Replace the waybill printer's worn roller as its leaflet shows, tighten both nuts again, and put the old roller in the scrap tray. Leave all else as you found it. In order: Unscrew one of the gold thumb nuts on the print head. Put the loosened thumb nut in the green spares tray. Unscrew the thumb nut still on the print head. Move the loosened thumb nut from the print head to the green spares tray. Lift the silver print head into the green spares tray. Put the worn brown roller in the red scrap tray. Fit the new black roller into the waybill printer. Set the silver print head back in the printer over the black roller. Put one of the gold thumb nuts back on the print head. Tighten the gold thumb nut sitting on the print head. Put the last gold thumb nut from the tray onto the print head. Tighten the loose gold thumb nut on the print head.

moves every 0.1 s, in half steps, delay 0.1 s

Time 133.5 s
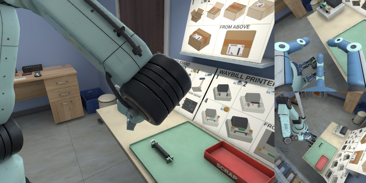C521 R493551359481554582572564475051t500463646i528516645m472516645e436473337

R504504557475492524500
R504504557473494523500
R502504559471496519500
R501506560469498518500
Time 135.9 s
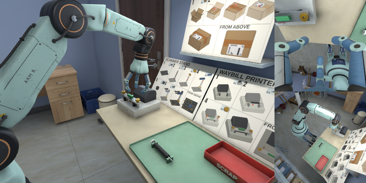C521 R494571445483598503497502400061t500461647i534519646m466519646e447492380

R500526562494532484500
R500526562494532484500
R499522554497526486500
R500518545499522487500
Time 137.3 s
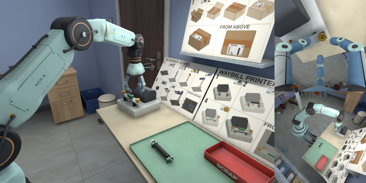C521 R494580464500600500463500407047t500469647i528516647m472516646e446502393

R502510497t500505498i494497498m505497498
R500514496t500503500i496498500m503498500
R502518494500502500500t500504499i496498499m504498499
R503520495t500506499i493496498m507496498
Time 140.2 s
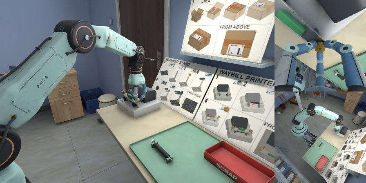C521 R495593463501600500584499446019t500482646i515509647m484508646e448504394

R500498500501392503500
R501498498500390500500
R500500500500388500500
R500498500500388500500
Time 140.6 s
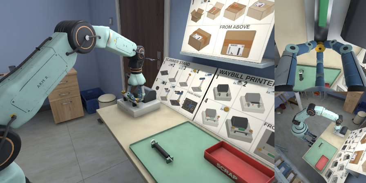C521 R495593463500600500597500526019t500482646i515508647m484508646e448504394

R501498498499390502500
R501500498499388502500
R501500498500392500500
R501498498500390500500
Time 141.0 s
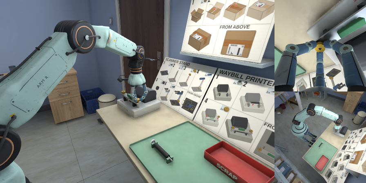C521 R495593463500600500545500589019t500482646i515508647m484508646e448504394

R502498501499390502500
R502500501499390502500m515494492
R502500501500390500500
R502498501500388500500
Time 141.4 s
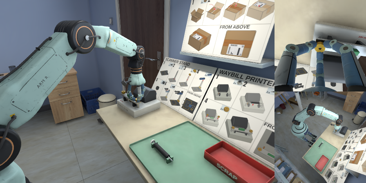C521 R495593463500600500465500594019t500482646i515508647m484508646e448505394

R502498501500390500500
R502500501500388500500
R500498500502388501500
R500498500502390501500
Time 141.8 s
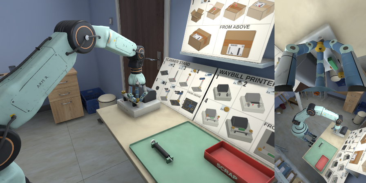C521 R495593463500600500407500536019t500482646i516508647m485509646e448504394

R500500500500390500500t500507497i489494495m511495495
R499500502500390500500t500502499i496498498m504498498
R499500502500404500500t500499500i501500500m499500500
R500500500500482500500t500497500i503501500m497502500
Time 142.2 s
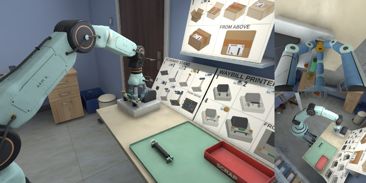C521 R495593463500600500411500455020t500482646i516509647m484509646e448504394

R500500500500564500500t500496500i504502500m497502500
R500500500500604500500
R500500500500612500500i502502500
R500500500500610500500m499501500
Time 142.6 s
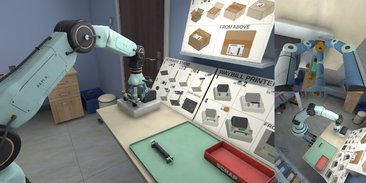C521 R495593463500600500402500480028t500478646i520510647m481511646e448504394

R500500500498610499500t500499500
R500500500498610499500
R500500500501608498500i500500499
R500500500501610498500
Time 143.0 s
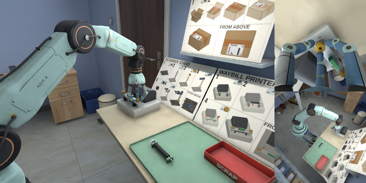C521 R495593463500600500414500551030t500477646i520511647m480511647e448504394

R500500500500612500500
R500500500500610500500
R500500500500612500500
R500500500500612500500
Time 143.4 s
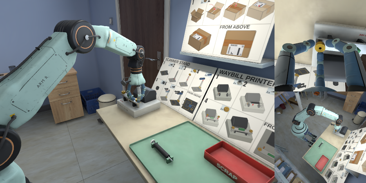C521 R495593463500600500489500599030t500477646i520511646m480512647e448504394

R500500500500610500500
R500500500501610498500
R500500500501610498500
R500500500500612500500
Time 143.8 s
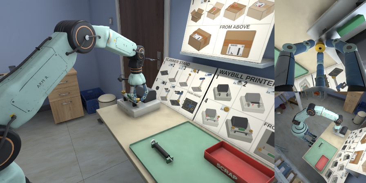C521 R495593463500600500567500575030t500477646i520511646m480512647e448504394

R500500500500610500500
R500500500500608500500
R500500500501608498500
R500500500499610497500
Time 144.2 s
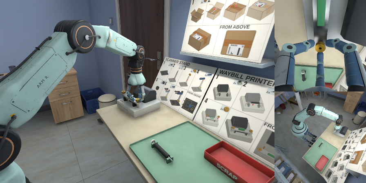C521 R495593463500600500600500500030t500477646i520511646m480512647e448504394

R500500500500612500500
R500500500500612500500
R500500500500612500500
R500500500501610498500
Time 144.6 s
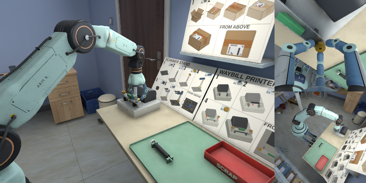C521 R495593463500600500575500434030t500477646i520511646m480512647e448504394

R500500500499610497500t500504500i496498500m504498500
R500500500500612500500
R500500500500604500500t500504500i496498500m504497500
R500500500500564500500t500504500i496498500m504497500
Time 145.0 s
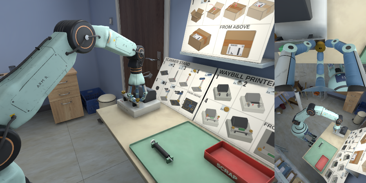C521 R495593463500600500490500400025t500479646i518510646m482510647e448504394

R500500500500522500500t500504500i500501500m500499500
Rt500502499i497498498m503498498
Rt500505497i491495495m508494495
R500500500500492500500t500507497i489494495m511493495
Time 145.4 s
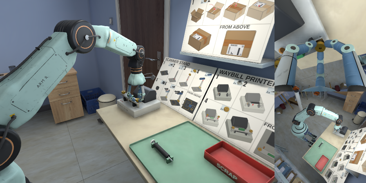C521 R495593463500600500462500407022t500482647i517510647m484510647e448504394

R500500500500454500500i491495496m510493495
R500498500500412500500t500507497
R500500500500392500500i491493496m511494495
R500500500500390500500t500508496i490492495m512494494
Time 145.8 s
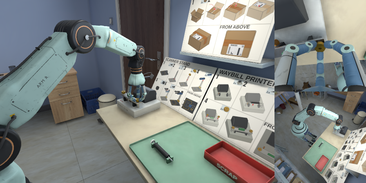C521 R495593463500600500496500400020t500482646i515510646m484509646e448504394

R500498500500390500500t500509496i489492494m513493493
R499500502499390502500
R499500502499388502500
R500498500500388500500i488492493
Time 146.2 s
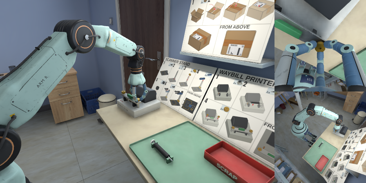C521 R495593463500600500563500422019t500482646i515509646m485509646e448504394

R500498500502390501500
R500500500499390502500
R500500500499388502500
R500498500499388502500t500510495i489491494
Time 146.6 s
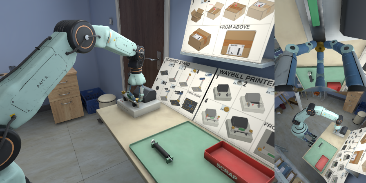C521 R495593463500600500600500505019t500482646i515509646m485509646e448504394

R500498500500390500500
R500498500500390500500
R500498500499390502500
R500500500499388502500
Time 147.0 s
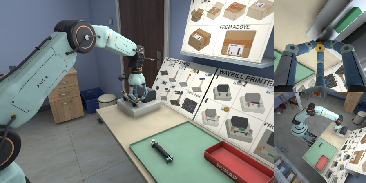C521 R495593463500600500571500571019t500482646i515509646m485509646e448504394

R500498500500388500500
R500498500500388500500
R500498500499390502500
R500498500499390502500
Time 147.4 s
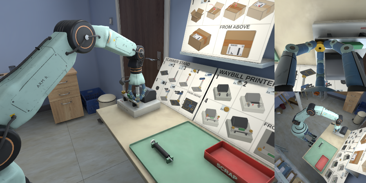C521 R495593463500600500484500599019t500482646i515509646m485509646e448504394

R500498500500390500500
R501498498500388500500
R501500498500390500500
R500500500499388502500
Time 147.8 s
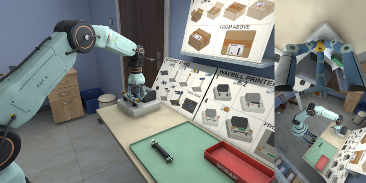C521 R495593463500600500417500555019t500482646i516509646m485509646e448504394

R500498500499390502500
R500498500500388500500t500507497i492493496m509494496
R500498500502388501500t500503499i497498499m503498499
R502500501500406500500t500499500i501500500m499501500
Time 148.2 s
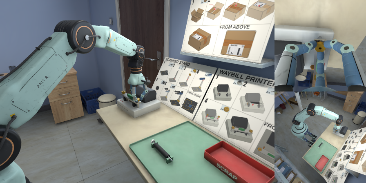C521 R495593463500600500401500484019t500482646i516509646m485509646e448504394

R502500501500482500500t500497500i503502500m497502500
R500500500500566500500t500497500
R500500500500604500500
R500500500500610500500
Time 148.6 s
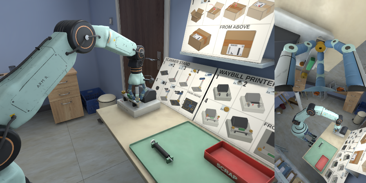C521 R495593463500600500408500460025t500479646i518511646m483511646e448504394

R500500500501610498500t500499500i501500500m498500500
R500500500499610497500i501501500
R500500500500610500500t500498500
R500502500500612500500
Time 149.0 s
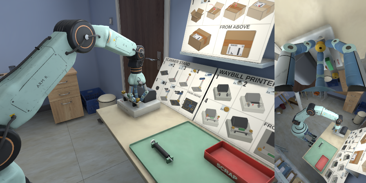C521 R495592463501600500409501540028t500478646i519511646m481511646e448504394

R500500500500612500500i501500500
R500500500500612500500
R500500500500610500500
R500500500500610500500
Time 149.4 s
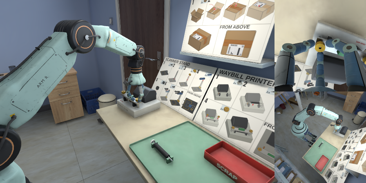C521 R495593463500600500469500595030t500477646i520512647m480511646e448504394

R500500500501610498500
R500500500501610498500
R500500500500610500500
R500500500500610500500
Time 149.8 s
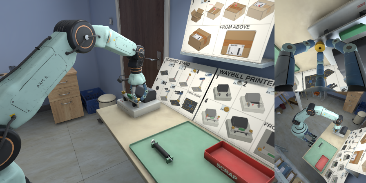C521 R495593463500600500550500587030t500477646i520512647m480511646e448504394

R500500500500612500500
R500500500500610500500
R500500500500610500500
R500500500501610498500
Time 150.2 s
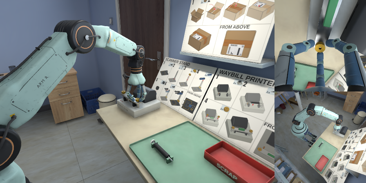C521 R495593463500600500598500521030t500477646i520512647m480511646e448504394

R500500500499610497500
R500500500500610500500
R500500500500612500500
R501500498501612498500
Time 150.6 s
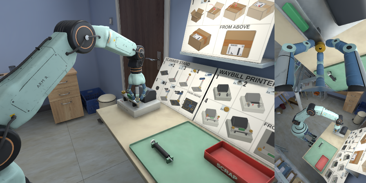C521 R495593463500600500587500451030t500477646i520512647m480511646e448504394

R500500500501610498500
R500500500500610500500t500504500i496498500m504498500
R500500500498610499500
R500500500498602499500t500504500i496498500m504498500
